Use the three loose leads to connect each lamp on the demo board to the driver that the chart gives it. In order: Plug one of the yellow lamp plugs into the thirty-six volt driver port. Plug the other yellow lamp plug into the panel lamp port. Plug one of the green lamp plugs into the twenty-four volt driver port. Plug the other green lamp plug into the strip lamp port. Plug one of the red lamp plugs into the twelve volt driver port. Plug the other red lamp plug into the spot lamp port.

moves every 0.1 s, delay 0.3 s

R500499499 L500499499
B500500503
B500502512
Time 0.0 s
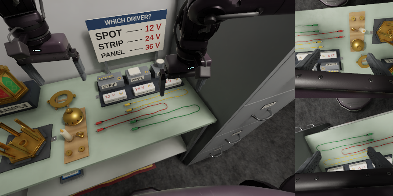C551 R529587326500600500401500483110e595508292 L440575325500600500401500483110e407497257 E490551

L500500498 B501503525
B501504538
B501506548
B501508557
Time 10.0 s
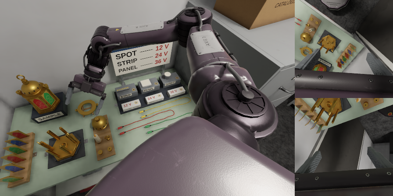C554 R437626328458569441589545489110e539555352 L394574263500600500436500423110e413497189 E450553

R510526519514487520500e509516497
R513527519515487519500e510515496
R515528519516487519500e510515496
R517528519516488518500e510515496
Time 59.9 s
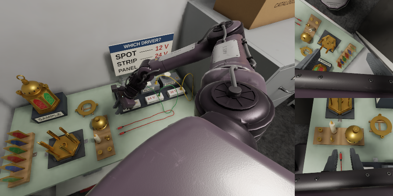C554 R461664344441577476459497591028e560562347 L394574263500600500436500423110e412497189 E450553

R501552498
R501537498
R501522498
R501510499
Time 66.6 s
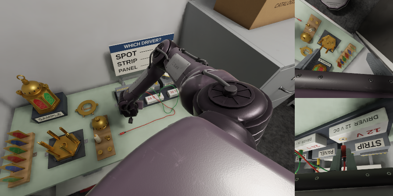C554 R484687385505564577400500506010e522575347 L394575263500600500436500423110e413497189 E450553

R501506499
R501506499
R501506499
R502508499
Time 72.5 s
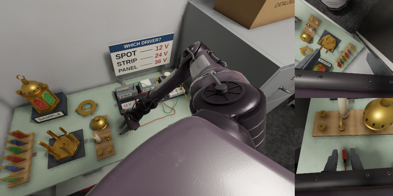C554 R465695334440575473459500591028e547577347 L394574263500600500436500423110e413497189 E450553

R500511499
R500515499
R501516498
R501513499
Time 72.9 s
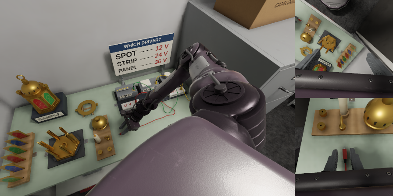C554 R465699334440576473459500591028e545579346 L394574263500600500436500423110e413497189 E450553

R500508499
R500503499
hold
R500500499
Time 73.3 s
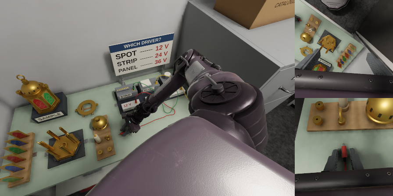C554 R465704334440576473459500591028e543583345 L394574263500600500436500423110e413497189 E450553

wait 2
R500500499501500500472
hold
R500500499500500500500
hold
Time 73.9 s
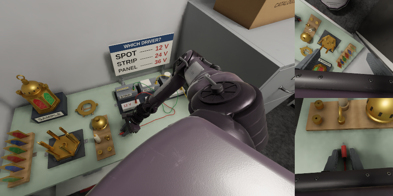C554 R465704334440576473459500591028e543583345 L394574263500600500436500423110e413497189 E450553

hold
hold
hold
hold
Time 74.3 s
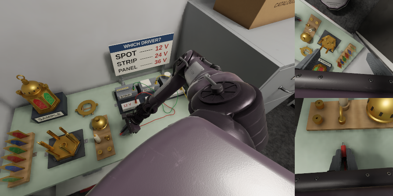C553 R465704334440576474460500591011e542583345 L394574263500600500436500423110e413497189 E450553

hold
R501493500
R502483501500502499500
R504467503498505498500
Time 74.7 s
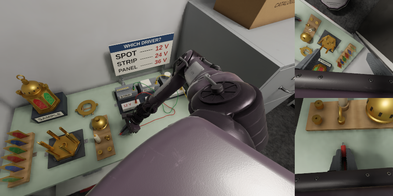C554 R465704334440575474459500591011e543583345 L394574263500600500436500423110e413497189 E450553

R506454505496508496500
R510451509493515493500
R514454513491521491500
R515461515489525490500
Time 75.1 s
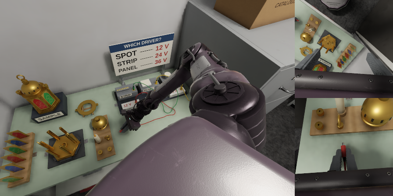C554 R467688336441577477469505595011e551574347 L394574263500600500436500423110e413497189 E450553

R515468516489527490500
R515475517489529490500
R515479517489530491500
R516481516490531492500
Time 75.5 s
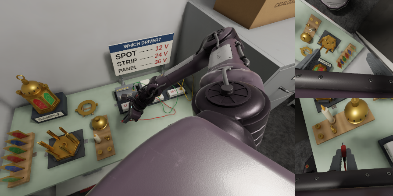C554 R473673343445582485504521598011e565563345 L394574263500600500436500423110e413497189 E450553

R517483516491531492500
R517484517491531493500
R517485518491532495500
R518487519492532495500
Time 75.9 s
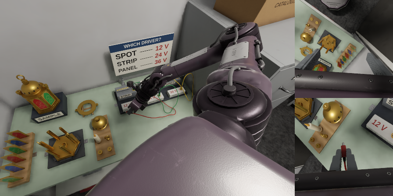C554 R480665350452587496551532580011e573558341 L394574263500600500436500423110e413497189 E450553

R519488519493532496500
R518488519494533497500
R519490519494533498500
R519491520495533499500
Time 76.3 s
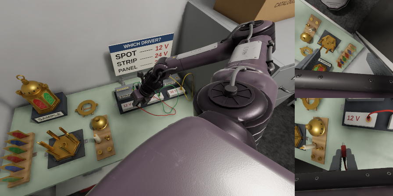C554 R488659359459591507584535542011e578556338 L394574263500600500436500423110e413497189 E450553

R519491520495533500500
R519492520496533501500
R520493521497533501500
R520493520497533502500
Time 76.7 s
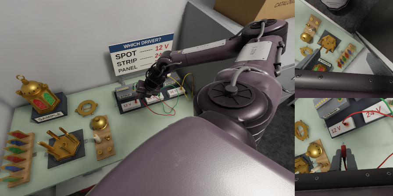C554 R497655370468593519593535487011e582554336 L394574263500600500436500423110e412497189 E450553

R520494520498533503500
R520495520499533504500
R519495520500533505500
R520495521500533506500
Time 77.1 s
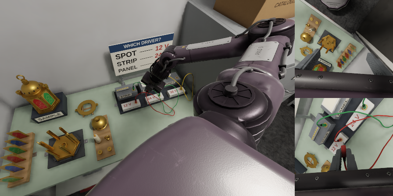C554 R505653378475593529577537447011e584553334 L394574263500600500436500423110e412497189 E450553

R520496521501533507500e501504499 Le499500503
R520497520502533507500
R520496521503533508500
R521498520503532509500
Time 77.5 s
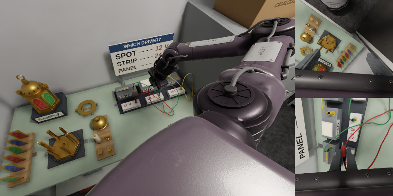C554 R514652388484591539539542418011e586553333 L394574263500600500436500423110e412497189 E450553

R520497521504532510500
R520497520505531511500
R519498520506530511500
R520498520507531512500
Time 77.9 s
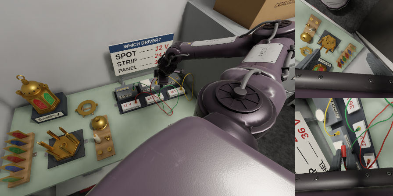C554 R524651399495587549482548414011e586553332 L394574263500600500436500423110e412497189 E450553

R520498520507530513500
R520499521508529513500
R520499521509529514500
R520498520509529515500
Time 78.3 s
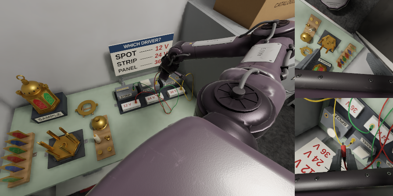C554 R531650407503582557443548434011e585553333 L394574263500600500436500423110e412497189 E450553

R520498520510528515500
R521498521511527515500
R522499522512526516500
R524500525513526517500
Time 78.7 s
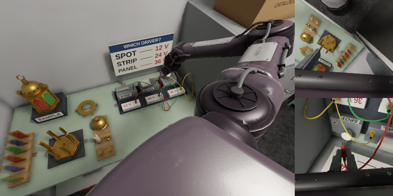C554 R541651419514574565409536478011e583554334 L394574263500600500436500423110e412497189 E450553

R526504528513524517500
R528516528511521515500
R525529525510517512500
R516540517507510508500
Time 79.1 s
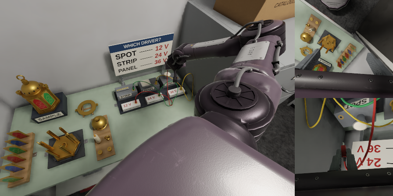C554 R551652429522567571402516515011e580555337 L394574263500600500436500423110e412497189 E450553

R507547508504505504500
R502544501
R500535497
R500523496
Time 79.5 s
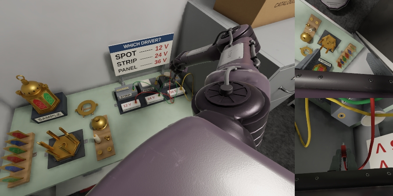C554 R558669438527562574406500534011e566565344 L394574263500600500436500423110e412497188 E450553

R500513496
R500505497
hold
hold
